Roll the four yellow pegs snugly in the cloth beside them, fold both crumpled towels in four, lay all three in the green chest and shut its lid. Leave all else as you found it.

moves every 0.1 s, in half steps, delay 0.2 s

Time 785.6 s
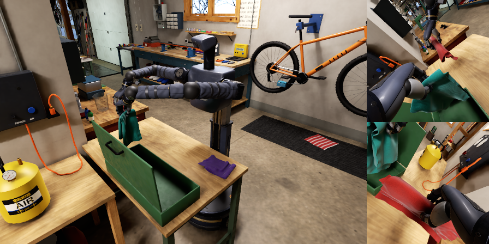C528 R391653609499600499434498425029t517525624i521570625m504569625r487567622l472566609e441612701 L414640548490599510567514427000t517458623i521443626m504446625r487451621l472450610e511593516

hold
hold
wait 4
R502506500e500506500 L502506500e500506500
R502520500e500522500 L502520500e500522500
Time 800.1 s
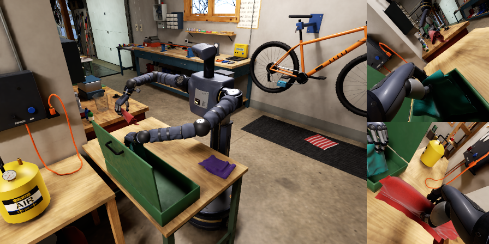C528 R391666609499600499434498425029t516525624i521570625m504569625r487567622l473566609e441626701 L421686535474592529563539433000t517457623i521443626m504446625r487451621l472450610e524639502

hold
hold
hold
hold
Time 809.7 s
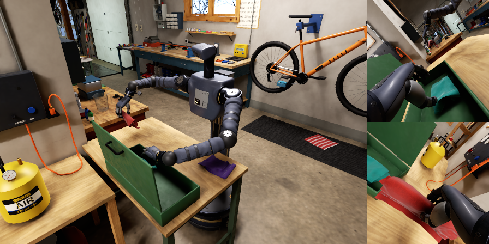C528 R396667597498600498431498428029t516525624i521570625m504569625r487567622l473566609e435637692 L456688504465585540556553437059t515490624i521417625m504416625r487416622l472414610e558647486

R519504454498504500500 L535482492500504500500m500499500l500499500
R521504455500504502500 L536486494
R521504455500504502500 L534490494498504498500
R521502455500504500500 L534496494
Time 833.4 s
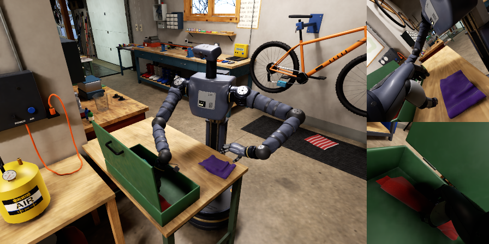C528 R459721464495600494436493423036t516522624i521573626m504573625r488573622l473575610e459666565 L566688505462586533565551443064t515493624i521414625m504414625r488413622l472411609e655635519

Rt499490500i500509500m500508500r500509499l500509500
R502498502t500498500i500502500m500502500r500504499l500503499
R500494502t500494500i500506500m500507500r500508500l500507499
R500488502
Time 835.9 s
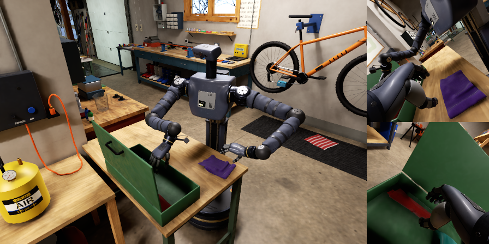C528 R471685475491599489437485424054t515513624i521581626m504582625r488582622l473584609e450659567 L565688505462586533565551443064t515493624i521414625m504414625r488413622l472411609e655635519

R508522497494504505500t500503500i500497500m500497500l500497500
R508526497493506507500t500504500i500495500m500495500r500495500l500496500
R508528499493508507500t500502500i500498500m500498500r500494500l500495500
R508530499493508507500t501509499i500495499m500497499r500494500l500495500
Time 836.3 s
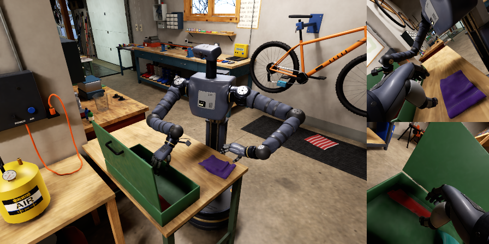C528 R472690474486598485434479428044t515517624i521576626m504576625r488577622l473578609e452662567 L565688505462586533565551443064t515493624i521414625m504414625r488413622l472411609e655635519

R504528500491506507500t500504500i500494500m500495500r500494500l500494500e508510501
R504530500493504507500t500503500i500495500r500495500l500495500
R500530502495504507500t499502500i500496500m500496500r500494500l500495500
R500530502495502507500t500503500i500495500m500495500l500496500
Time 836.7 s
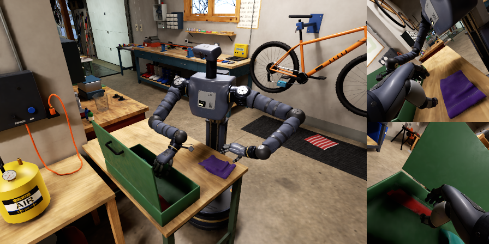C528 R473695473481596480433472432034t515522624i521571625m504572625r488570622l473572609e454665567 L566688505462586533565551443064t515493624i521414625m504414625r488413622l472411609e655635519

R500530500493500507500t500503500i500495500m500495500r500495500l500495500
R500530500492500505500t500503500i500495500m500495500
R500530500494500505500t500507500i500495500m500495500r500495500l500495500
R500530500495500507500t500504500i500495500m500495500
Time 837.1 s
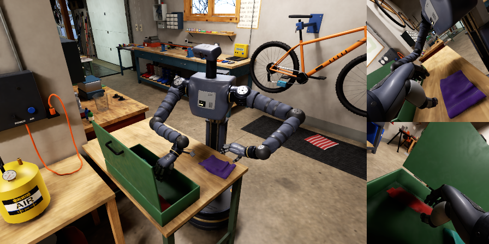C528 R473702473476594476433466434026t515525624i521565625m504567625r488564622l472566609e455668569 L566688505462586533565551443064t515493624i521414625m504414625r488413622l472411609e655635519

R500530500495500507500t500507500i500495500m500495500r500495500l500495500
R500530500495500507500t500504500i500495500m500495500
R498530500494498505500t500504500i500496500m500495500r500497500l500496500
R496530498494500505500t500504500i500497500m500496500l500498500e502508504
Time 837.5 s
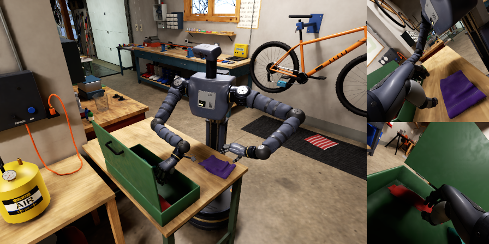C528 R473709473471592472435460435011t515533624i521558626m504560625r488558622l472560609e457671570 L566688505462586533565551443064t515493624i521414625m504414625r488413622l472411609e655635519

R496528498496500504500t500504500i500494500m500495500r500495500l500495500
R496528496496500502500t500504500m500495500r500494500l500495500
R496528496t500504500i500494500m500495500r500494499l500495500
R493526495498500502500t499504500m500496500
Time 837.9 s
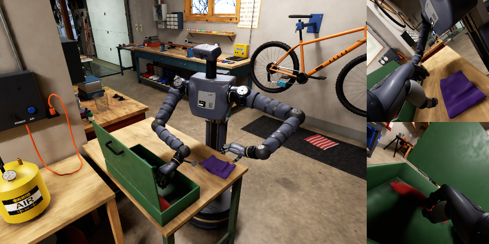C528 R472715472469590470436457436002t516537624i521554626m504554626r488554622l472556609e458673571 L565688505462586533565551443064t515493624i521414625m504414625r488413622l472411609e655635519

R495524494498500502500t499504500
R496518496
R498510498498500500500t501507498i499496498m500498499
Rt501511496i499493497m500497498
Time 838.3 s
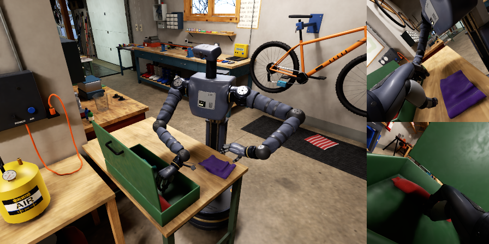C528 R471720471468589469437455437000t515540625i521551626m504551626r488551621l472553609e460675571 L566688505462586533565551443064t515493624i521414625m504414625r488413622l472411609e655635519

Rt501511495
Rt501503499i500497499m500499500
hold
hold
Ri500497499
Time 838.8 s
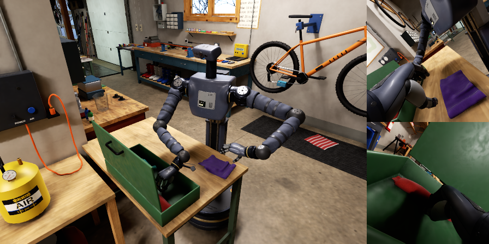C528 R471720471468589468437455437000t515541624i521551626m504549625r488551621l472553609e460675571 L566688505462586533565551443064t515493624i521414625m504414625r488413622l472411609e655635519

R498500498
R496500496
R493500493
R491500493
R491500493
R491500493
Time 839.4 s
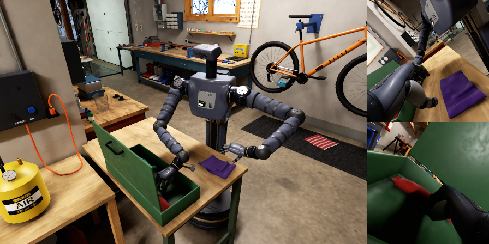C528 R470720470468589468437455437000t515541624i521551626m504549625r488551621l472553609e460675571 L566688505462586533565551443064t515493624i521414625m504414625r488413622l472411609e655635519

R491498493
R491500493
R491500493
R491500493t501505498i499494498m500498499r500496500l500496500
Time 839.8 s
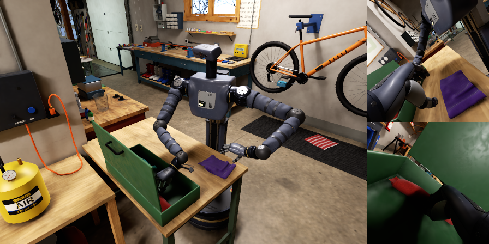C528 R468720469468589468437455437000t515541624i521551626m504549625r488551621l472553609e460674570 L566688505462586533565551443064t515493624i521414625m504414625r488413622l472411609e655635519

R491500493500500502500t502512496i499490497m500497499
R491500493t502518493i498487495m501495498
R491500493m501496498
R491500491
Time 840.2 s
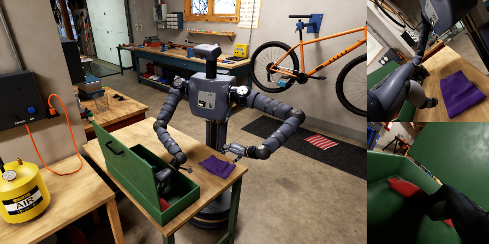C528 R466720467468589468437455437000t515542624i522550626m504548625r488547621l472550609e461673569 L566688505462586533565551443064t515493624i521414625m504414625r488413622l472411609e655635519

R493500493
R493500495
R496500496
hold
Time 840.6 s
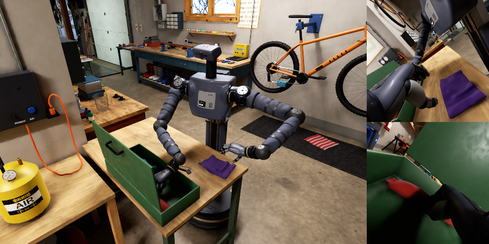C528 R464721465467589468437455437000t514543624i519550626m504548625r488547621l472549609e461673569 L566688505462586533565551443064t515493624i521414625m504414625r488413622l472411609e655635519

hold
hold
hold
hold
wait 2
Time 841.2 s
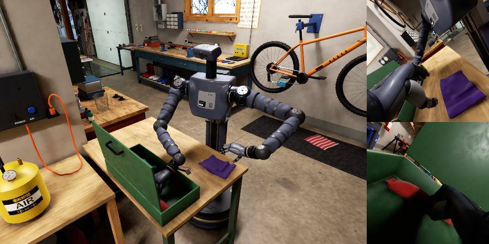C528 R464720465467589468437454437000t514543624i519550626m504548625r488547621l472549609e461673568 L566688505462586533565551443064t515493624i521414625m504414625r488413622l472411609e655635519

R502500504e496496498
R509498509
R518494516
R523492522500500498500
R520484520t503511496i501491497m500499499r500502500l500502500
R516476516502502498500t502503499i501498499m500503500r500506500l500505500
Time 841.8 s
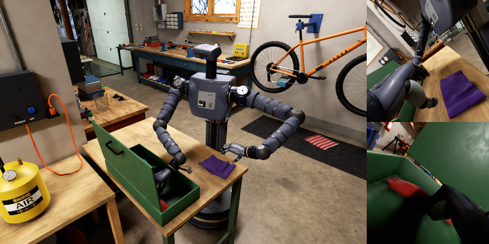C528 R467720467468589468437455437000t514543624i519550626m504548625r488547621l472549609e460673570 L565688505462586533565551443064t515493624i521414625m504414625r488413622l472411609e655635519

R511468511504502496500t501494501i501504500m500508501r500507500l500508500
R509458507504500496500t500495501i500505500m500506501r500507500l500506500
R507452507504500498500t501492500i500511501m500508500r500508500l500507500e483480496
R507448507504500498500t501497500i500504500m500503500r500505500l500504500
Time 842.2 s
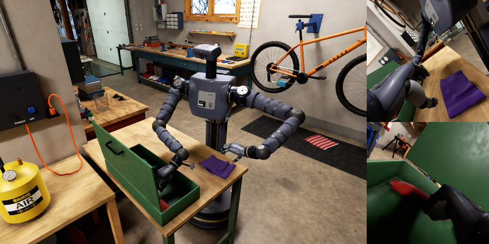C528 R470714471470590469436457437000t514540624i521553626m504554625r488553621l472555609e458672570 L566688505462586533565551443064t515493624i521414625m504414625r488413622l472411609e655635519

R507452507504498496500t501495500i500505499m500505499r500506501l500506500
R509456509504498496500i500502499m500503500
R507460511504496498500t500496500i500504500m500504500r500504500l500504500
R507462513504494498500t500496500i500504500m500504500r500503500l500504500
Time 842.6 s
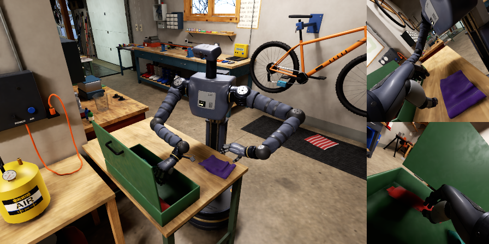C528 R472704472472592471435460435010t515534624i521559625m504560625r488560622l472562609e455669570 L566688505462586533565551443064t515493624i521414625m504414625r488413622l472411609e655635519

R506464515504494498500t500496500i500503500r500503500
R504462516502494498500t500496500i500503500m500503500r500504500l500504500
R502462518502494498500i500503500m500503500e478484504
R502464520504494498500t500497500i500504500m500504500r500504500l500503500
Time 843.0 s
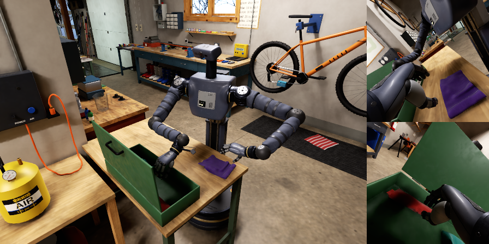C528 R473694476475593472438463431020t515529624i521564625m504564625r488565622l473567609e451667571 L566688505462586533565551443064t515493624i521414625m504414625r488413622l472411609e655635519

R503466524504494500500l500502500
R499464524504494500500t500496500i500503500m500503500r500503500l500503500
R497464526502494498500
R497466528502494498500t500496500i500503500m500503500r500503500l500504500
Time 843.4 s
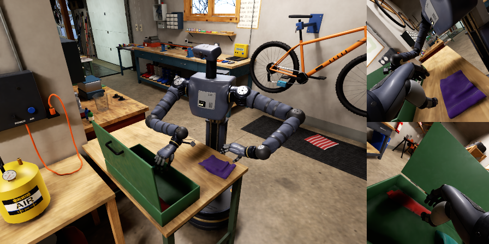C528 R474688480477594473440465428027t515527624i521568625m504568625r488569622l473570609e447664572 L565688505462586533565551443064t515493624i521414625m504414625r488413622l472411609e655635519

R497468530504492498500
R495468531504494498500t500497500i500503500m500503500r500503500l500504500
R494468533504494498500l500502500e473484515
R492468535502494498500t500496500i500503500m500503500r500503500l500503500
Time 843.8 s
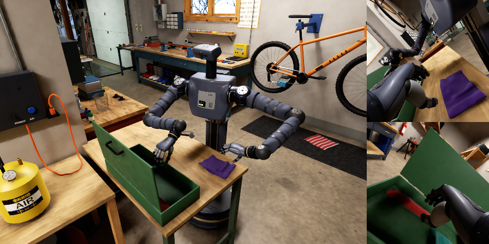C528 R473679487480595474444468424034t515522624i521571625m504571625r488572622l473574609e442662575 L565688505462586533565551443064t515493624i521414625m504414625r488413622l472411609e655635519

R492468535502494498500t500497500m500503500
R492470537504494498500t500496500i500504500m500504500r500504500l500503500
R490470539504494498500
R490472539504492498500t500497500i500503500m500503500r500504500l500503500
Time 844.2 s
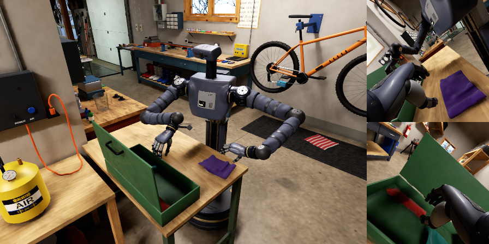C528 R472672495483595475447470421042t515519624i521575625m504575625r488575622l473578609e436659579 L565688505462586533565551443064t515493624i521414625m504414625r488413622l472411609e655635519

R488472542504492498500i500502500r500502500
R487472544504494498500t500497500i500503500m500503500r500503500l500503500
R488474542502494500500
R490478535502496500500t500498500i500502500m500502500l500502500
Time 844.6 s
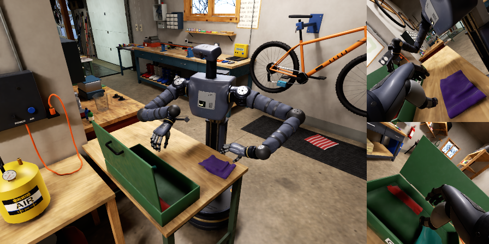C528 R470667503486596476450472418047t515516624i521578625m504578625r488579622l473580609e431657585 L566688505462586533565551443064t515493624i521414625m504414625r488413622l472411609e655635519

R493486527502496498500
R494490517
hold
hold
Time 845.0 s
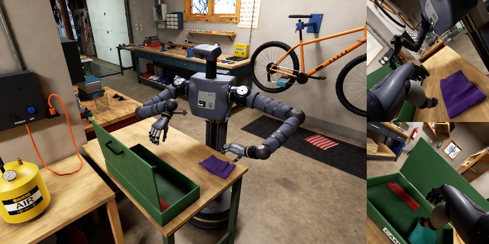C528 R468663510488596477453474416051t515514624i521580625m504580625r488580622l473583609e428656589 L566688505462586533565551443064t515493624i521414625m504414625r488413622l472411609e655635519

R500500500
Re498492500
hold
hold
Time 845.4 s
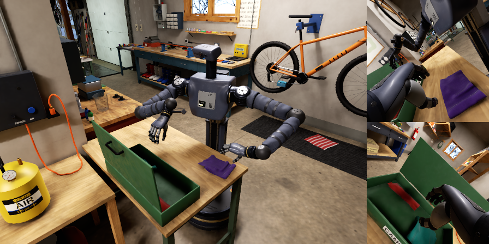C528 R467663510488597477453474416051t515514624i521580625m504580625r488580622l473583609e428655589 L566688505462586533565551443064t515493624i521414625m504414625r488413622l472411609e655635519

L500504502
L503508506498500498500t500499500r500501500l500501500
L505514510495498494500t501495500i500503500m500501500
L507520513495498494500t500498500m500502500r500502500l500501500
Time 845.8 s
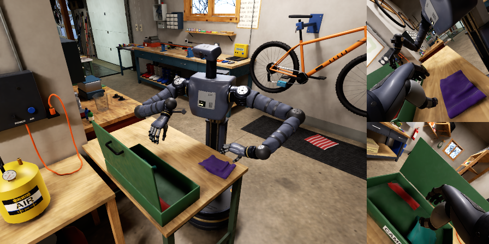C528 R467663510488597477453474416051t515514624i521580625m504580625r488580622l473583609e427655590 L566689506462587533565550443064t515492624i521414625m504414625r488413622l472411609e655635519

L508524517495498492500t500494500i500503500l500502500
L508526517493498493500t500499500m500502500r500503500l500503500
L508528515493496493500t500496500i500502500m500501500
L508530515493496493500t500501500m500503500r500503500l500502500
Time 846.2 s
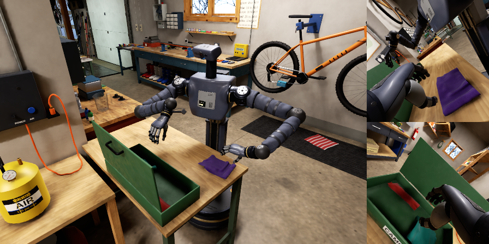C528 R467663510488597477453474416051t515514624i521580625m504580625r488580622l473583609e427655590 L567694509466590528569544442056t515488624i521417625m504416625r488415622l472414609e657634521

L508530515493498491500t500496500i500502500m500501500
L507528513493498491500t500499500i500502500m500503500r500502500l500502500
L505528511493498493500t500496500i500503500m500501500
L505530510493496493500t500500499m500503500r500502500l500502500
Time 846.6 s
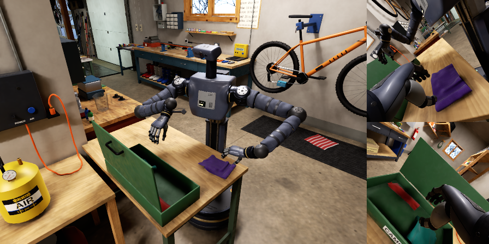C528 R467663510488597477453474416051t515514624i521580625m504580625r488580622l473583609e427655590 L569700511471593524572537442053t515486624i521419625m504418625r488418622l472416609e658634523

L503532510493496491500t500496500i500502500m500501500
L503530510493498493500t500501500m500503500r500502500l500502500
L503530508495498494500t500496500i500502500m500501500
L503532506495498494500t500501500i500501500
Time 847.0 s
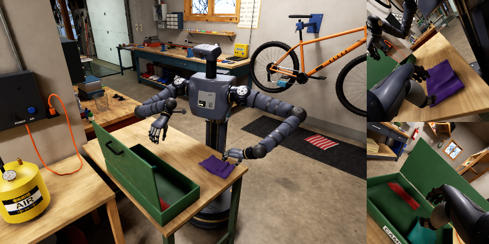C528 R467663510488596477453474416051t515514624i521580625m504580625r488580622l473583609e427655590 L570707513477596518576529442047t515483624i521421625m504420625r488420622l472419609e659634523

L500532504m500501500
L500532504r500501500
L500532504
L500532504
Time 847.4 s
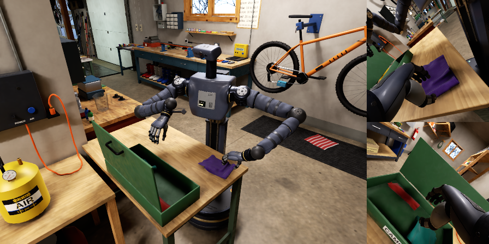C528 R467663510488596477453474416051t515514624i521580625m504580625r488580622l473583609e427655590 L571713514479597516577526442047t515483624i521422625m504422625r488421622l472419609e658636523

L502530502
L502528502t500499500i500501500l500501500
L500520502t500499500
L500512500t500500501
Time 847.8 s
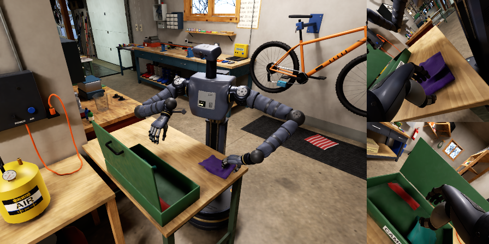C528 R467663510488596477453474416051t515514624i521580625m504580625r488580622l473583609e427655590 L571721515479596516577526442047t515484624i521422625m504422625r488422622l472420609e656639522

L500506500t500501500
Lt500501500
hold
hold
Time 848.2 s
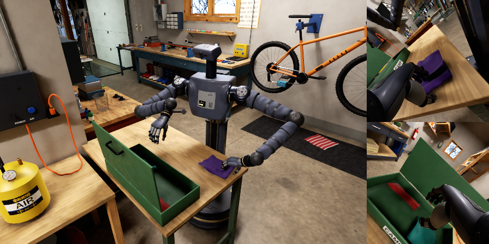C528 R467663510488596477453474416051t515514624i521580625m504580625r488580622l473583609e427655590 L571723515479597515577526442046t515483624i521423625m504422625r488422622l472420609e656640521

hold
Lt500498500i500502500m500501500r500503500l500503500
L498502500502500500500t500491499i500505499m500503499r499506500l500506500
Lt501482497i500510499m500505499
L498502502t502473493i500514497m500508498
Lt502477493i499513497m500508499
Lt499512503i500495501m500501501
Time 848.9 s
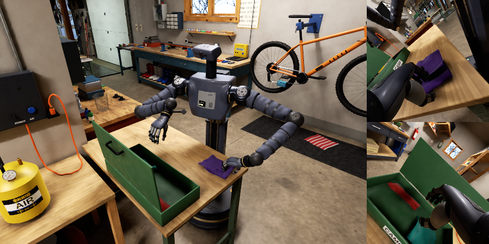C528 R467663510488597477453474416051t515514624i521580625m504580625r488580622l473583609e427655590 L571723515479597516577526442027t516471623i521431625m504426624r487427622l472426609e655640521

L500500500t498518506i500493503m500500502r500503499l500503500
Lt499512504i500495502m500498501r500508499l500507500
Lt499505501i500500501m500502500r500503500l500502500
Lt500499500i500503500m500504500r500503500l500503500
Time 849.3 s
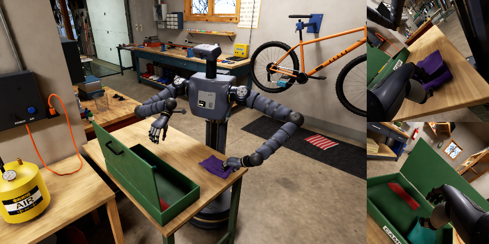C528 R467663510488596477453474416051t515514624i521580625m504580625r488580622l473583609e427655590 L571723515479596516577526442027t515473624i521431625m504430625r487429622l472428609e655640521

Lt500497500i500501500m500501500r500503500l500503500
Lt501488497i500506498m500502499r500501500l500501500
L500502500t500498500i500503500m500501500
Lt500494498i500505499m500503499r500504500l500504500
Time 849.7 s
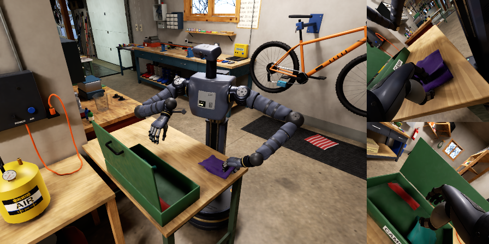C528 R467663510488596477453474416051t515514624i521580625m504580625r488580622l473583609e427655590 L571723515479596516577526442023t515471624i521433625m504432625r487435621l472432609e655640521

Lt499503502i500501501m500504501r501502500l500503500
Lt500500501i500501500m499500500r501504500l500504500
L498500502t501490497i500506498m500502499r500503500l500503500
Lt503477491i500513496m500506498r500504500l500504500
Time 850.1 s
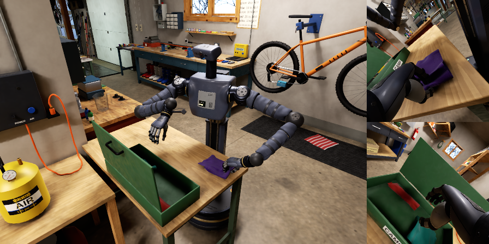C528 R467663510488596477453474416051t515514624i521580625m504580625r488580622l473583609e427655590 L571723515479596516577526442016t515467624i521438625m504436625r488437622l472435609e655640521

Lt503477490i500513496m501507498r500503500
Lt502484493
L500502500i499511496m500503499r500502500l500502500
Lt502485493i499512496m500503499r500502500
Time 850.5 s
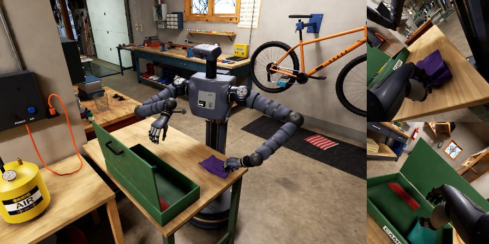C528 R467663510488596477453474416051t515514624i521580625m504580625r488580622l473583609e427655590 L571723515479596516577526442000t516456620i521442624m505441623r488441622l472440609e655641521

Lm500504499r500502500l500502500
L500502500t502484493r500502500l500502500
Li499513495m500504499
Lm500504499r500502500
Lt502483493i499514495m500505499l500501500
Lt502483492
Li498515495r500501500l500501500
Lt502482492m500506498r500501500l500502500
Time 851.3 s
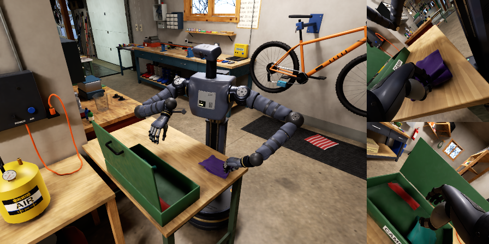C528 R467663510488596477453474416051t515514624i521580625m504580625r488580622l473583609e427655590 L571723515479596516577527442000t516455621i521442625m504442624r488446622l472444609e655641521

hold
Li499516494r500502500
Lt503481491m500506498l500501500
hold
Li499517494l500501500
Lr500501500
Lt503480490m501506497
Lm501507497l500501500
Li499517493
hold
Li500517493
L500500500
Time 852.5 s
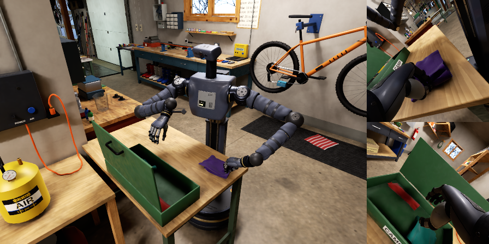C528 R467663510488596477453474416051t515514624i521580625m504580625r488580622l473583609e427655590 L571723515479596516577526442000t515456622i519442626m504443624r488448622l472446609e655641521

L500496500
L498490500t503479490
L498484502498502498500r500501500
L498480502
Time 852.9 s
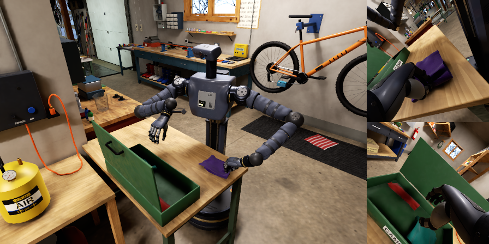C528 R467663510488597477453474416051t515514624i521580625m504580625r488580622l473583609e427655590 L570722515479597516577526442000t516455622i522443626m504444624r488448622l472447609e655640521

L498478502500502500500
L498476502500502500500
L496476502
L494478503
